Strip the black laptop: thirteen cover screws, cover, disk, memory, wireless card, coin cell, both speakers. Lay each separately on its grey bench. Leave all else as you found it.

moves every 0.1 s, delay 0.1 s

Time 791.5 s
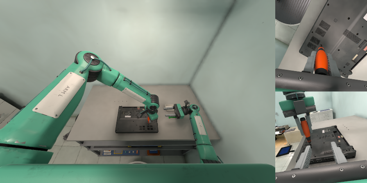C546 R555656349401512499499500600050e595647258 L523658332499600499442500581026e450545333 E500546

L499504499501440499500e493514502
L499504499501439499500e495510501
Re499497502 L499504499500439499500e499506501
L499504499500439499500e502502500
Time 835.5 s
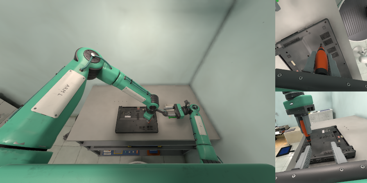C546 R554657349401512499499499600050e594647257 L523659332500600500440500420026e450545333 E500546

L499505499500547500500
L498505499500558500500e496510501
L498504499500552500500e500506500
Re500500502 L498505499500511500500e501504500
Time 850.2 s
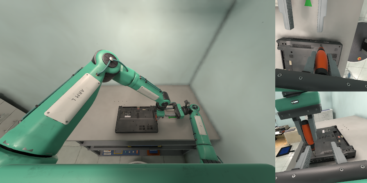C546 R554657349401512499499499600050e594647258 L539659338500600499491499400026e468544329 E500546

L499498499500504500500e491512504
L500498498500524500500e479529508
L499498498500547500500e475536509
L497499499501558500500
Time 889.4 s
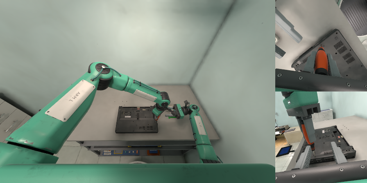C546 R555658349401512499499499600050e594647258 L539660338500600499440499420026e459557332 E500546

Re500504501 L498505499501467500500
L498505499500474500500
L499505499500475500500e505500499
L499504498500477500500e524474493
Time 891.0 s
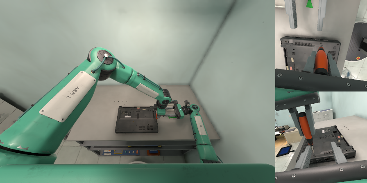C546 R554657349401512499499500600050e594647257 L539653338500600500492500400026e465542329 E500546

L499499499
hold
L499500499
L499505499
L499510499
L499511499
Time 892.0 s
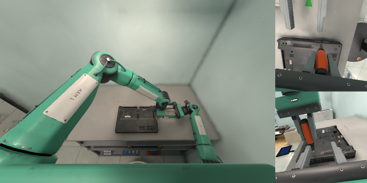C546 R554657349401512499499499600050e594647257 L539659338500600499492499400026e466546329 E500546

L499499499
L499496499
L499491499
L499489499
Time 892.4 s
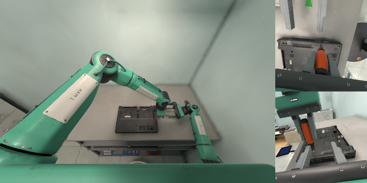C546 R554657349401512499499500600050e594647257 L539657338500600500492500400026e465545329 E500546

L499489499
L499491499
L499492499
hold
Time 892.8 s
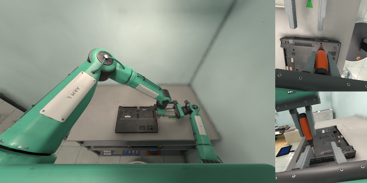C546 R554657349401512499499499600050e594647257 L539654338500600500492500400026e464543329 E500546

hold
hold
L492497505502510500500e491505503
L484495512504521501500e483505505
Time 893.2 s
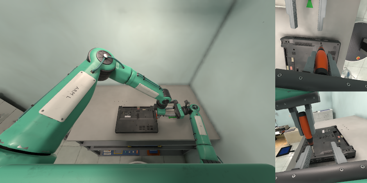C546 R554656349401512499499499600050e594647257 L538653339499600501486501401026e463543330 E500546

L474496520506534503500
L467498527508544505500e470508507
L463499530508549506500
L462500531508551506500
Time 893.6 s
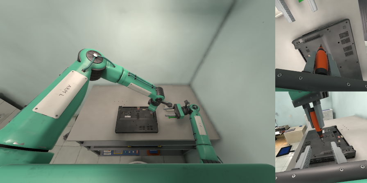C546 R554657349401512499499499600050e594647257 L525653350497599512432507427026e450545332 E500546

L462500531508551508500
L462500530508550510500e470503502
L463501530508549512500e466507501
L463501530509549514500e467509500
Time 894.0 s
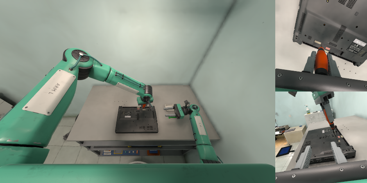C546 R554657349401512499499500600050e594647257 L509653363498597525400499494026e436545333 E500546

L462501530509549516500e465513499
L462503530508547516500e464518498
L466509528507541515500e468522497
L470515525507536514500e477520497
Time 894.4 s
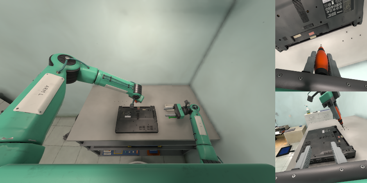C546 R555657349401512499499499600050e595647257 L494655376498593538421475557026e422551332 E500546

Re500499503 L475520522507532514500e484522497
L477521521506529514500e487526497
L481518516505523511500e487524496
L487512510503516507500
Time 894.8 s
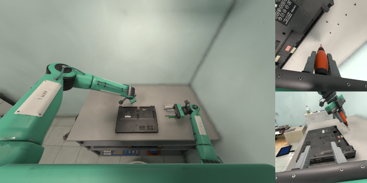C546 R555656349401512499499500600050e594647257 L484664385499589546458458580026e415560330 E500546

L493507504502508504500
L498505499
L500503496
L500502496
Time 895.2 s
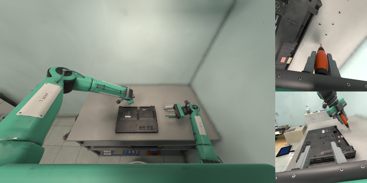C546 R555657349401512499499499600050e594647257 L483667386499588548465455582026e414562330 E500546

L499502497
L499502496
L499501495
L499499495
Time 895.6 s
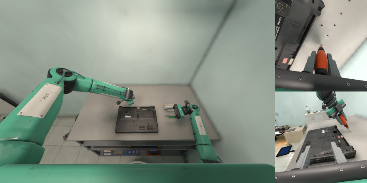C546 R555657349401512499499500600050e595647257 L483668385499588548465455582026e414563330 E500546

L500494494
L500490493
L500484494
L499480496
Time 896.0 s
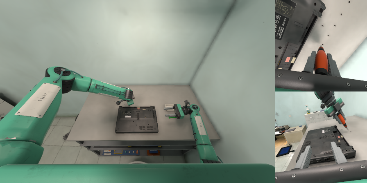C546 R555657349401512499499499600050e595647257 L483664383499588548465455582026e413561330 E500546

L499479498
L500482498e498487500
L500488499
hold
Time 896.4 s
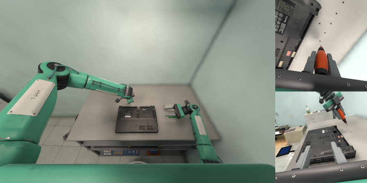C546 R555656349401512499499500600050e595647257 L483656383499588548465455582026e411555330 E500546

hold
hold
L504499493499510504500
L511498485497521509500e506497502
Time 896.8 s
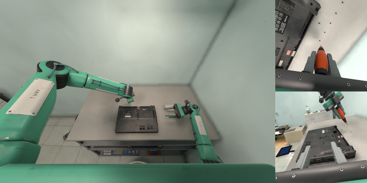C546 R555656349401512499499500600050e595647257 L484656382500588547471455584026e412554330 E500546

L519497476495533515500e513496503
Re500497503 L525497469494543519500e520491505
L529497466493549522500e524492505
L529497466493549522500
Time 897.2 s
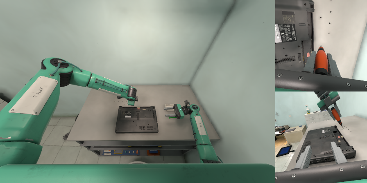C546 R555656349401512499499499600050e595647257 L494656370501592539535464586026e419551331 E500546

L529497466493549519500
L529496466493551517500
L528497466493552515500e534487502
L528498465493552515500e534489501
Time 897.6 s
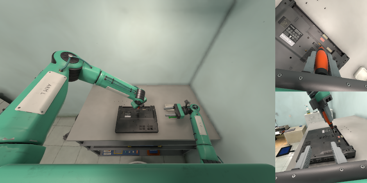C546 R555657349401512499499500600050e595647257 L506655356501596527591488538026e432545333 E500546

L529498466494552514500e532493500
L530498466493552512500e532497499
L529497466493553510500e528497498
L527498466493553507500e523502498
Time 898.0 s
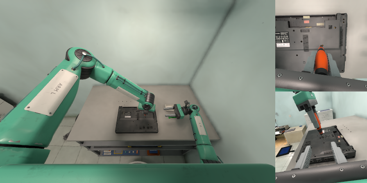C546 R554657349401512499499499600050e594647257 L519655341500599517592506462026e446542332 E500546

L527498467493553506500e521505498
L529498467493552506500e526507497
L529501467494546505500e519521499
L527505469494538503500e513531500
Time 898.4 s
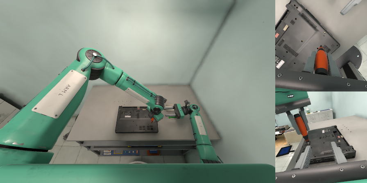C546 R554657349401512499499500600050e594647257 L532655328500600506541505409026e456546332 E500546

L520506476495526501500
L512505484496515500500
L506502491498507500500
hold
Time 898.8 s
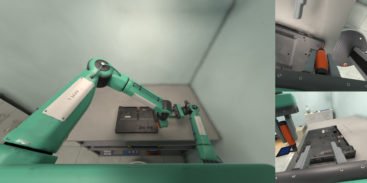C546 R554657349401512499499499600050e594647257 L539658320500600500515500401026e460554331 E500546

hold
hold
L499502499
L499506499e496512501
Re500502502 L499506499e495517501
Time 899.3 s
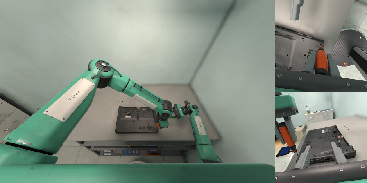C546 R554656349401512499499499600050e594647257 L539658320500600500515500401026e460555331 E500546

L499503499e493516501
L499502500e498509500
L498505499500496500500
L499505499501476500500
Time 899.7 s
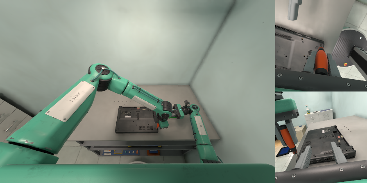C546 R554657349401512499499499600050e594647258 L539660320500600500517500402026e458559332 E500546

L499505500500453500500e499505500
L499505500500441500500
L498505500500439500500
L498505500500439500500e497506500
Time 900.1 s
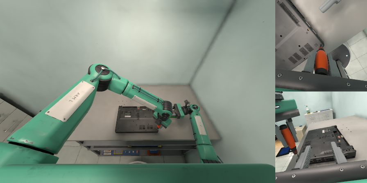C546 R554656349401512499499500600050e594647258 L539659321500600500581500441026e458560332 E500546

L498505500500439500500
L498505499501439500500
L498505499501439500500e498507500
L498505499500439500500e498506500
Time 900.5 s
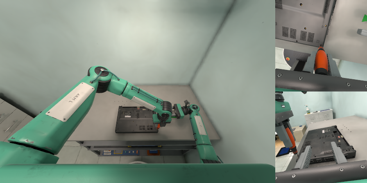C546 R554657349401512499499499600050e594647258 L539659321500600500596500526026e457562332 E500546

L498505499499438500500e497507500
L498505499500439500500e499510499
L498505499500439500500e499511499
L498505499500439500500e496509500
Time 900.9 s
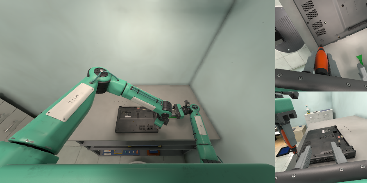C546 R555657349401512499499499600050e594647258 L539660321500600500539500592026e456564332 E500546

L498505499499439500500e496509500
L498505499499438500500e498511499
L498505498500439500500e497511499
L498505498500440500500e497511499
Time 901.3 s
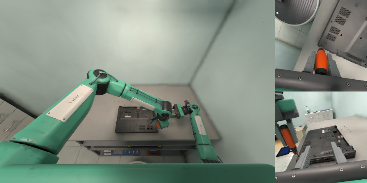C546 R555657349401512499499499600050e594647258 L539660321500600500452500588026e455566332 E500546

L498505499500439500500e497512499
L499505499499438500500e496511499
L499505499500439500500
L499505499500440500500
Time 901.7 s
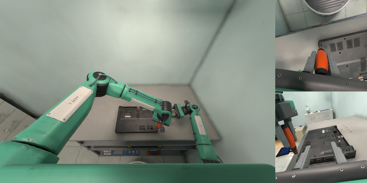C546 R554657349401512499499499600050e594647258 L539660321500600500402500517026e453570332 E500546

L498505499500440499500e497515498
L498505499500438499500e496513498
L499505499500438500500e496513498
L499505499500439500500e498516497
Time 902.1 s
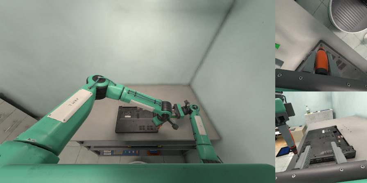C546 R555657349401512499499499600050e594647258 L539660321500600500425500434026e452574331 E500546

L499504499500444500500e498515497
L499504499500463499500e498510498
hold
hold
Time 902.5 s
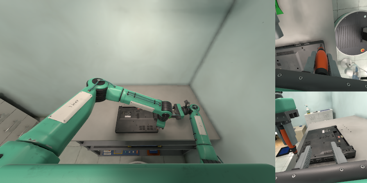C546 R554657349401512499499499600050e594647258 L539660321500600500469500405026e451577330 E500546

L499504499500499500500
hold
hold
L499501499
L499498499500504500500
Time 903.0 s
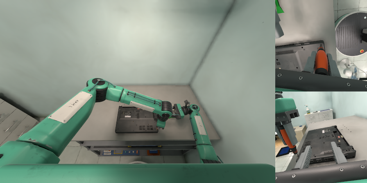C546 R554657349401512499499499600050e594647258 L539660321500600500469500405026e451577330 E500546

L499497499500525500500
L499498499500547499500e502490502
L499499499500558499500
L498498499500560500500
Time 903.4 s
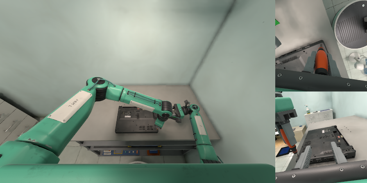C546 R554657349401512499499500600050e594647257 L539659320500600500430500429026e451574331 E500546

L498499498500560500500e506490501
L499499499500560500500
L500498499500560500500e505489501
L499499499500559500500
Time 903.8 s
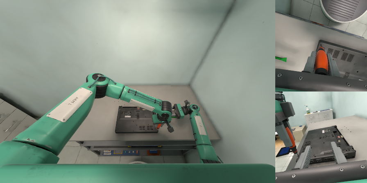C546 R554657349401512499499499600050e594647257 L539659320500600499401500510026e453569331 E500546

L498499500500560500500
L498499499500560500500e504494500
L499499499500560500500
L499499499500560500500e505493500
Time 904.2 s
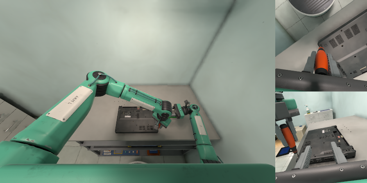C546 R554657349401512499499499600050e594647257 L539659320500600499446500584026e454567331 E500546

L499499499500560500500
L500499500500560499500e504494500
L499499499500561499500
L499499499501560500500
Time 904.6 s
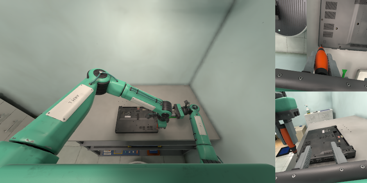C546 R554657349401512499499499600050e594647257 L539660320500600499531501595026e455564332 E500546

L499499499501560500500e504495500
L500499500500560500500
L500499500500560500500e502495500
L499499499500560500500
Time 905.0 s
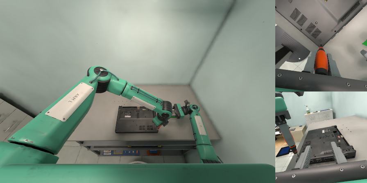C546 R554656349401512499499500600050e594647257 L539659321500600500594500535026e457561332 E500546

L499499498500560500500e501496500
L499499498500559500500
L499499499500560500500e501496500
L500498499500560500500
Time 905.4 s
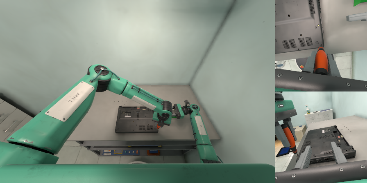C546 R554656349401512499499500600050e594647257 L539659320499600500586500449026e457560332 E500546

L500498499500560500500e501497500
Re499497502 L499500498500556500500
L498503499500536500500
L499505499500509499500
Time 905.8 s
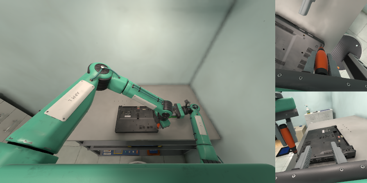C546 R554656349401512499499500600050e594647257 L539659320499600500520500402026e458559331 E500546

L499505499500477499500
L499504499500452500500
L499504500499441500500e498508500
L499504500500439499500e498506500
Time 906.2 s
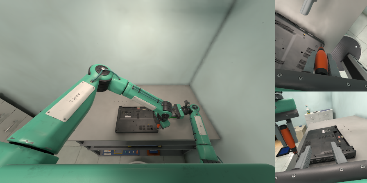C546 R554657349401512499499499600050e594647258 L539660321499600500557501418026e458560332 E500546

L498504499500438499500e498507500
L498504499500438500500e497507500
L499504499500439500500e497508500
L499504499500438500500e497508500
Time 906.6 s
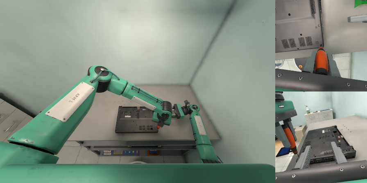C546 R554657349401512499499499600050e594647258 L539660321500600500600500493026e457562332 E500546

L499504499500438500500e497508500
L498504499500438500500e496509500
L498504499500438500500e497511499
L498504499500438500500e497511499
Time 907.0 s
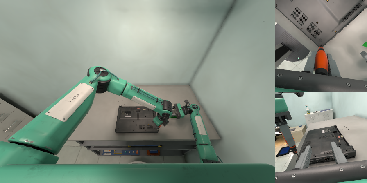C546 R554656349401512499499499600050e594646258 L539659321500600500567500574026e456563332 E500546

L498505499500439500500e498511499
L498504499500438499500e496509500
L498504499500438499500e495509500
L499504499500438500500e497512499
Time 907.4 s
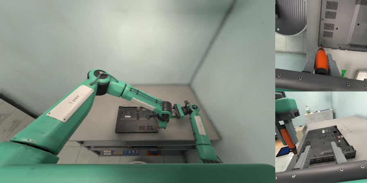C546 R554657349401512499499499600050e594647258 L539660321500600500484500599026e454566332 E500546

L499504499500438500500e496512499
L499504499500438500500e497514498
L499504499500439500500e497514498
L499504499500438499500e495511499
